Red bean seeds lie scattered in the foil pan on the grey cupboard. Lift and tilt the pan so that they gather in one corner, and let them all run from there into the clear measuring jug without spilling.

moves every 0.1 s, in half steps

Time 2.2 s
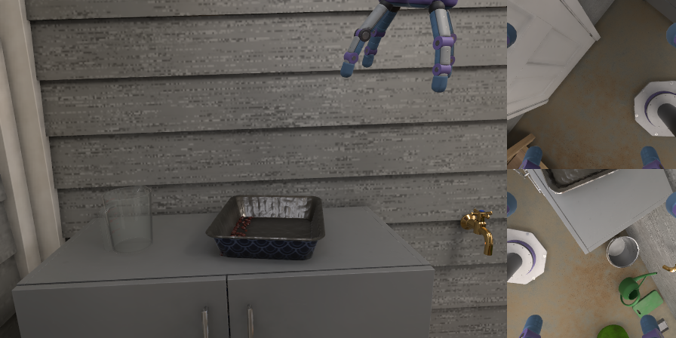C513 R569491424490597523596503526195t500390679i609500679m500609679r391500679 L447486261462591514509489599195t500610679i610500679m500390679r390500679

Rt500501500i499500500m500499500r501500500
R491504508497496503500t500512500i488500500m500488500r512500500
R476510524491490508500
R461516538486486514500t500510499i489500499m500489499r511500499
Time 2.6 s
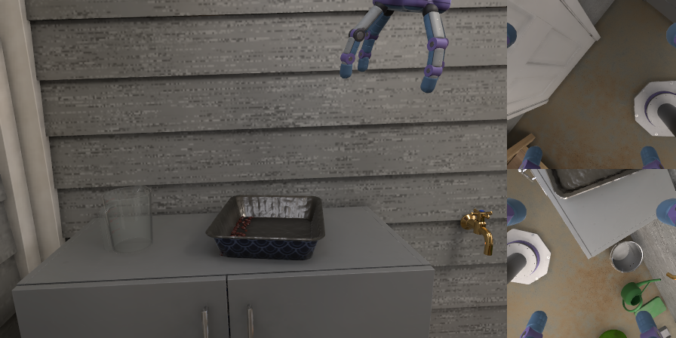C513 R566493427485597518595509530176t500402679i598500679m500598679r402500679 L447486261462591514509489599195t500610679i610500679m500390679r390500679

R455520546485486519500t500506499i490500499m500490499r510500499
R449522551484486523500t500505500i489500500m500489500r511500500
R442526556483486527500t500506500i488500500m500488500r512500500
R438528561485488531500t500507500i487500500m500487500r513500500
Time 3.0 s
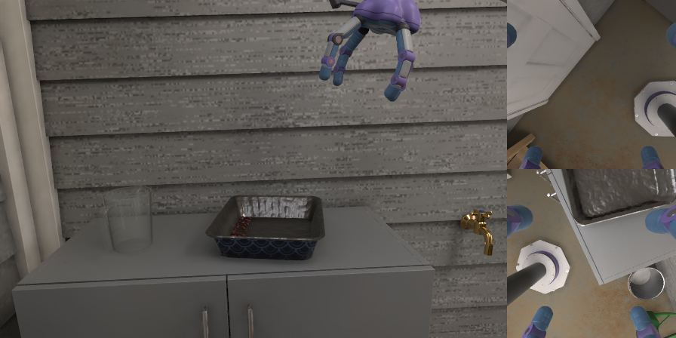C513 R554498438467594504588529538155t500409679i584500679m500584679r416500679 L447486261462591514509489599195t500610679i610500679m500390679r390500679

R440528562486490533500t500508500i488500500m500488500r512500500
R444528560488494534500t500508500i488500500m500488500r512500500
R448526555491498534500t500509500i488500500m500488500r512500500
R453524552495502532500t500509500i488500500m500488500r512500500
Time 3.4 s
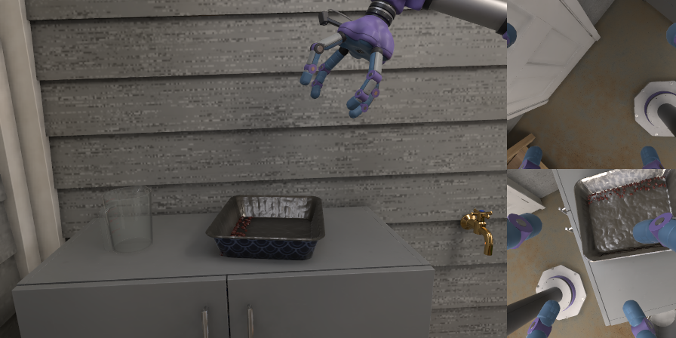C513 R542504449446584494577552538129t500420679i569500679m500569679r431500679 L447486261462591514509489599195t500610679i610500679m500390679r390500679

R455522549496502530500t500510500i488500500m500488500r512500500
R458522549496504530500t500510500i488500500m500488500r512500500
R455526549496506533500t500511500i488500500m500488500r512500500
R454532548497508536500t500512500i488500500m500488500r512500500
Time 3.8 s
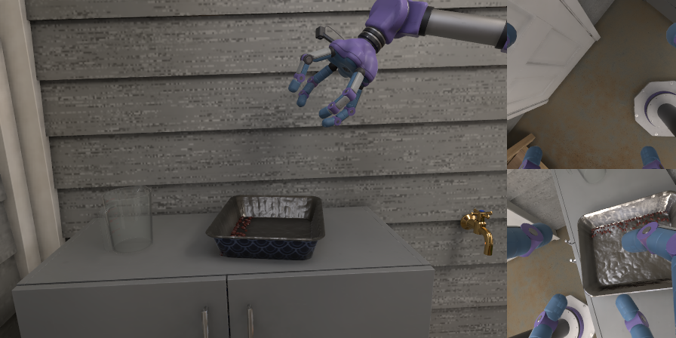C513 R533509459429570492564569534102t500434679i555500679m500555679r445500679 L447486261462591514509489599195t500610679i610500679m500390679r390500679

R451536545497510539500t500512500i488500500m500488500r512500500
R450540539497514539500t500512500i495500500m500495500r505500500
R451540525498514537500t500512500i495500500m500495500r505500500
R454538512498516534500t500512500i496500500m500497500r504500500
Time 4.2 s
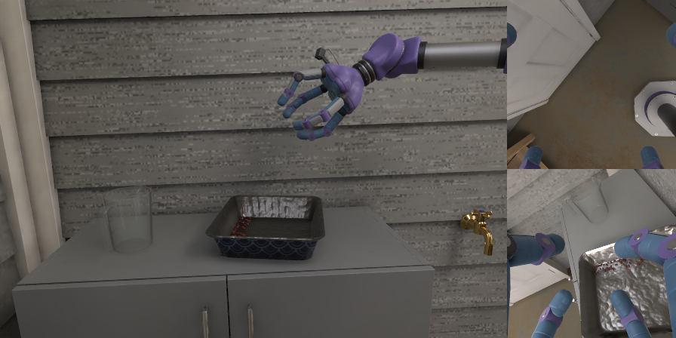C513 R523517466413549498546584527077t500450679i546500679m500546679r454500679 L447486261462591514509489599195t500610679i610500679m500390679r390500679

R456534500498516532500t500499500i497500500r503500500
R459530487499516527500t500498500i497500500m500497500r503500500
R462526477497516526500t500502500m500499500
R464524471495516525500
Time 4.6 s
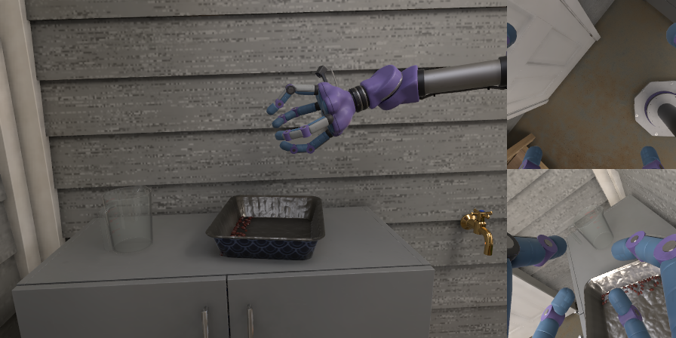C513 R514523464405531507532593520072t500452679i543500679m500544679r457500679 L447486261462591514509489599195t500610679i610500679m500390679r390500679

R466518465494518523500
R467516461492520522500t500501500i501500500r499500500
R473512463492522519500t500502500
R481508466491526518500
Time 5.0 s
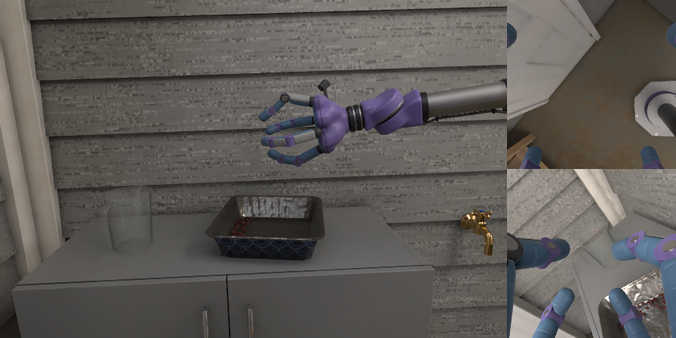C513 R508525457404517520520597511069t500455679i543500679m500544679r457500679 L447486261462591514509489599195t500610679i610500679m500390679r390500679

R490508474489528514500
R500510484487530510500
R508514496488532506500
R517518508487536500500
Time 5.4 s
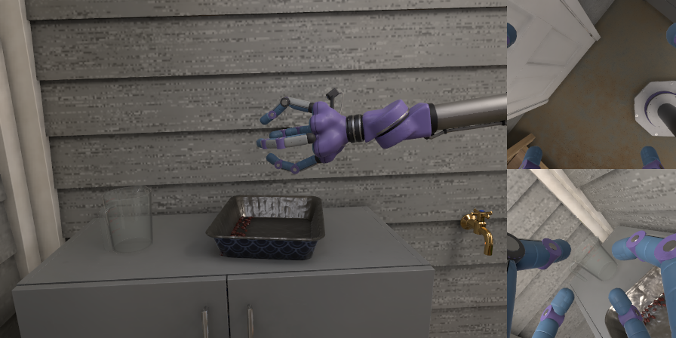C513 R509528455410514541514599498068t500456679i544500679m500544679r456500679 L447486261462591514509489599195t500610679i610500679m500390679r390500679

R523526516485536496500
R531532522486534491500
R538536526486534489500
R543540527486534486500
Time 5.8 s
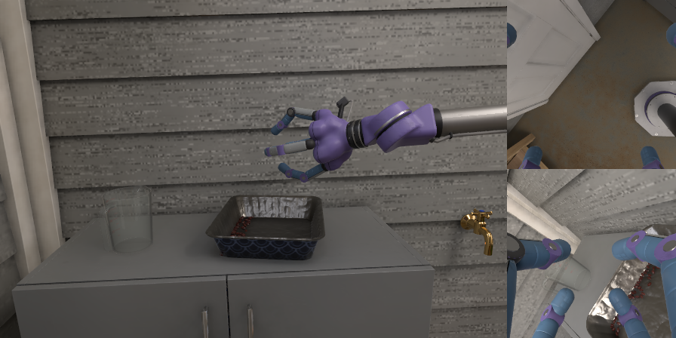C513 R516535461424524560518597484068t500456679i544500679m500544679r456500679 L447486261462591514509489599195t500610679i610500679m500390679r390500679

R547544525485532483500
R549548522485530480500
R552552519485528477500
R554554516483526476500
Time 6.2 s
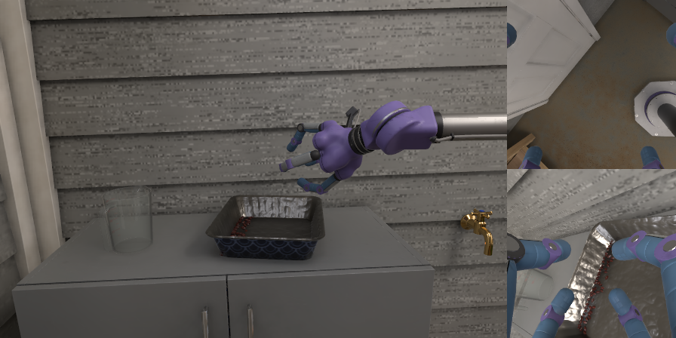C513 R528547465442541570527591468068t500456679i544500679m500544679r456500679 L447486261462591514509489599195t500610679i610500679m500390679r390500679

R552552512482522475500
R550548505482520475500
R546544501485516477500
R540538499486512479500
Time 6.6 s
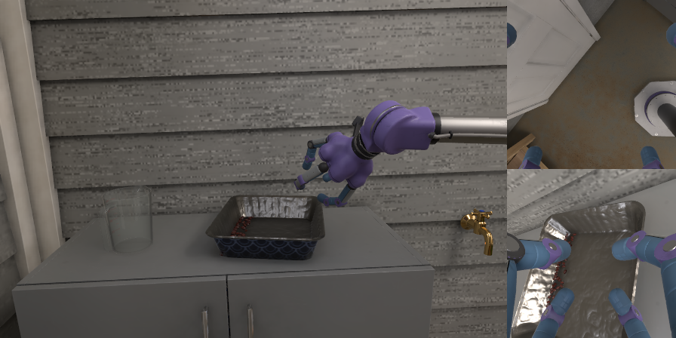C513 R538558466459558571536581454068t500456679i544500679m500544679r456500679 L447486261462591514509489599195t500610679i610500679m500390679r390500679

R530530498488510483500
R515514497
hold
hold
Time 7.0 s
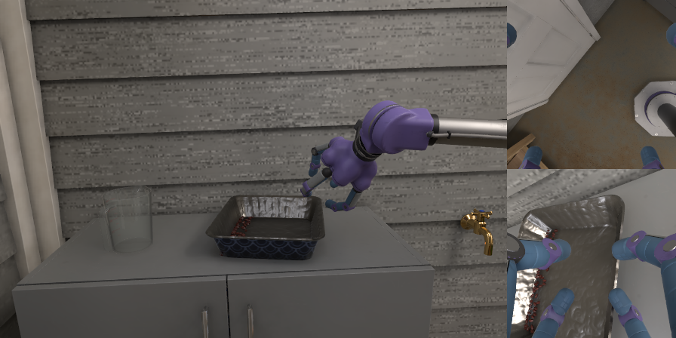C513 R541561465465563569539577450068t500456679i544500679m500544679r456500679 L447486261462591514509489599195t500610679i610500679m500390679r390500679

hold
hold
R505520497t500503500i496500500m500497500r504500500
R512544492t500505500i495500500m500495500r505500500
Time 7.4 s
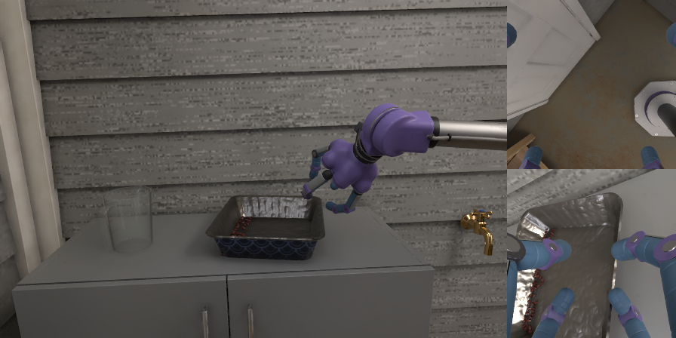C513 R542563465465563569539577450065t500458679i542500679m500542679r458500679 L447486261462591514509489599195t500610679i610500679m500390679r390500679

R512558489500498500500t500505500i495500500m500495500r505500500
R508560491t500505500i495500500m500495500r505500500
R498556496t500505500i495500500m500495500r505500500
R489548501t500505500i495500500m500495500r505500500
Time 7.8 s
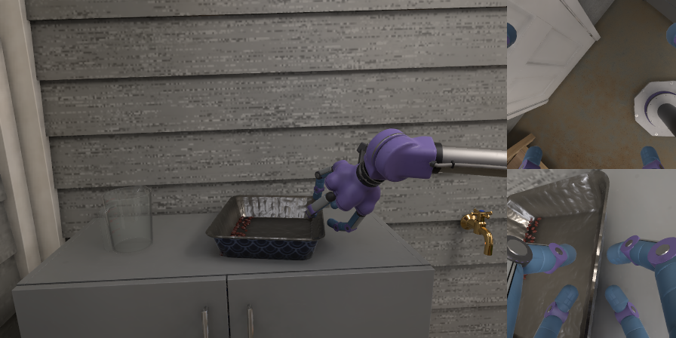C513 R543575463465563569540577450052t500464679i536500679m500536679r464500679 L447486261462591514509489599195t500610679i610500679m500390679r390500679

R483540502t500505500i495500500m500495500r505500500
R484534500t500505500i495500500m500495500r505500500
R487528500t500505500i495500500m500495500r505500500
R490522502t500505500i495500500m500495500r505500500
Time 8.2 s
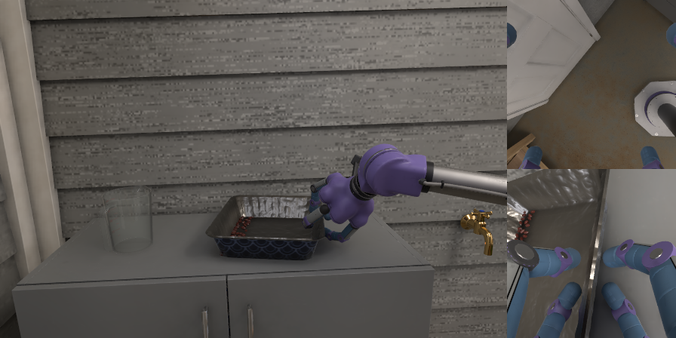C513 R540582464465563569540577450040t500471679i530500679m500530679r470500679 L447486261462591514509489599195t500610679i610500679m500390679r390500679

R494514501t500505500i494500500m500495500r505500500
Rt500505500i494500500m500495500r506500500
R500500500t500505500i494500500m500494500r506500500
Rt500505500i494500500m500494500r506500500
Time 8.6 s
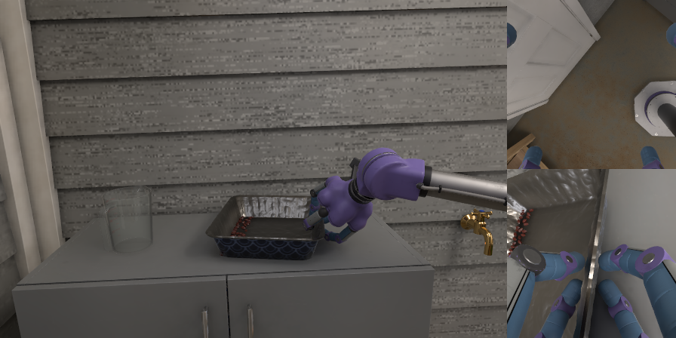C513 R539584464465563569540577450028t500477679i523500679m500524679r476500679 L447486261462591514509489599195t500610679i610500679m500390679r390500679

Rt500505500i494500500m500494500r506500500
Rt500505500i494500499m500494499r506500499
Rt500505500i494500499m500494499r506500499
Rt500501500i494500500m500494500r506500500
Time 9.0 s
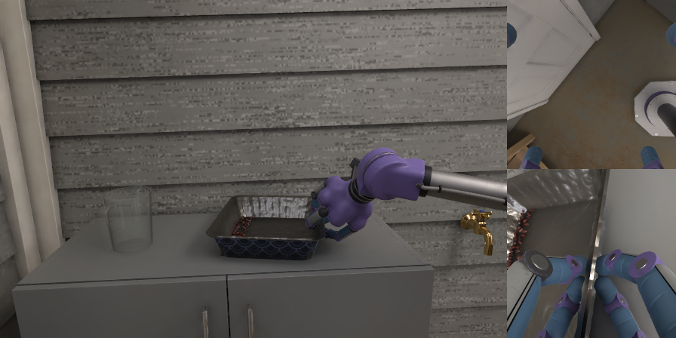C513 R539584464465563569540577450015t500483679i516500679m500517679r483500679 L447486261462591514509489599195t500610679i610500679m500390679r390500679

Rt500499500i495500500r505500500
Ri495500500m500495500r505500500
Rt500501500i498500499m500498499r502500499
Rt500502499i498500498r502500498
Rr502501498
R500498500
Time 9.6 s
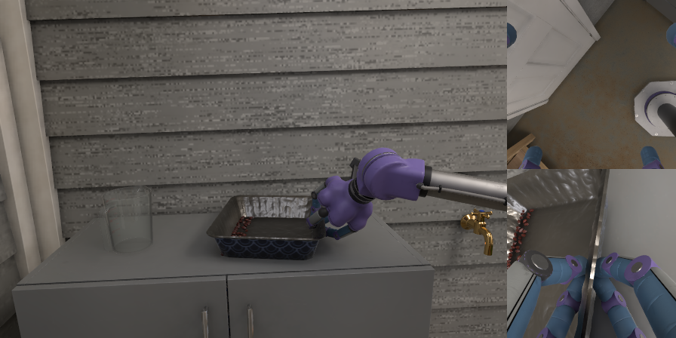C513 R539584464465563569540577450012t500483679i513500679m500514679r486499679 L447486261462591514509489599195t500610679i610500679m500390679r390500679

R500488500500498503500
R500476500503496505500
R503466500504492508500
R503460500504492508500m499498499
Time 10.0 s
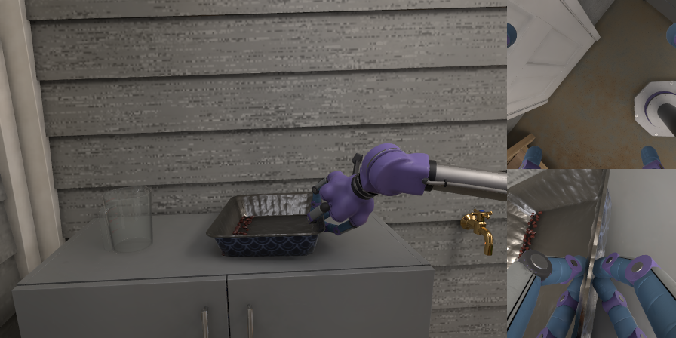C513 R539579464461561569538579452013t500482679i513500678m501515679r486499679 L447486261462591514509489599195t500610679i610500679m500390679r390500679

R501456498502494507500i499500500
R498460499m497498499
R500474500
hold
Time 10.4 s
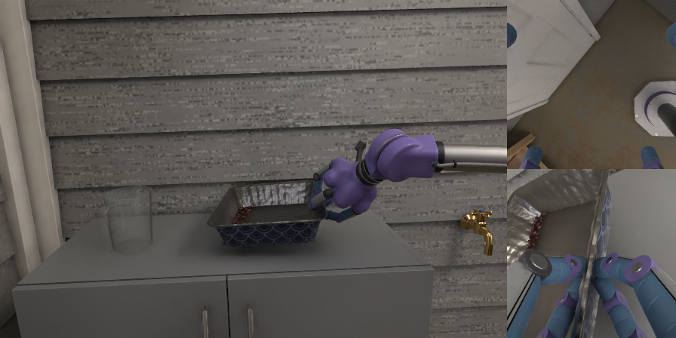C513 R539571464457559569537581454014t500482679i513500679m502515679r486500679 L447486261462591514509489599195t500610679i610500679m500390679r390500679

hold
hold
hold
hold
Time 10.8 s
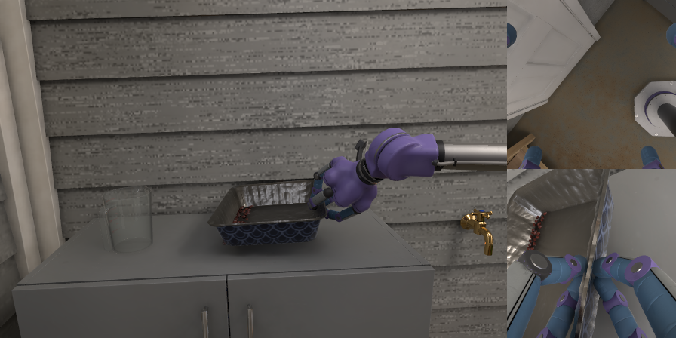C513 R539571464457559568537581454014t500482679i513500679m502515679r486500679 L447486261462591514509489599195t500610679i610500679m500390679r390500679

hold
hold
hold
hold
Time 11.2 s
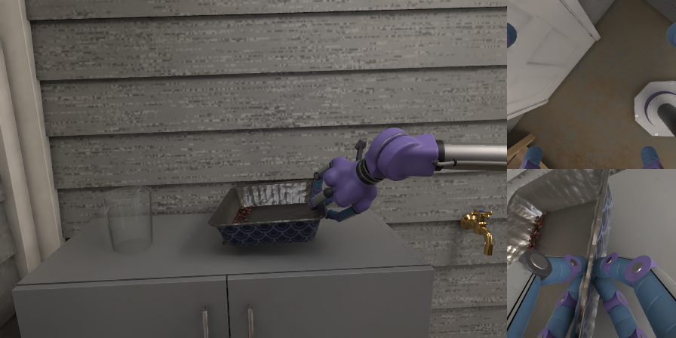C513 R539571464457559569537581454014t500482679i513500679m502515679r486500679 L447486261462591514509489599195t500610679i610500679m500390679r390500679

hold
hold
hold
hold
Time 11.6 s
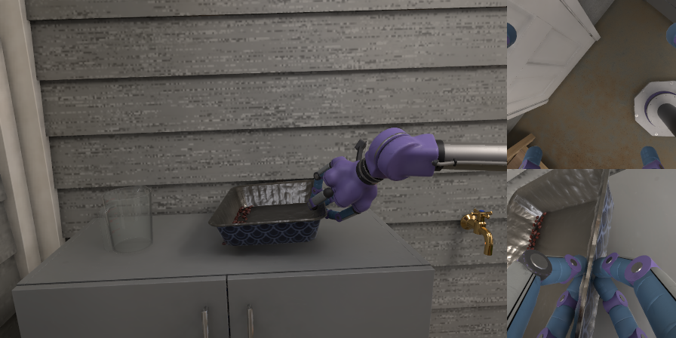C513 R539571464457559569537581454014t500482679i513500679m502515679r486500679 L447486261462591514509489599195t500610679i610500679m500390679r390500679

hold
hold
hold
R490494497498500506500
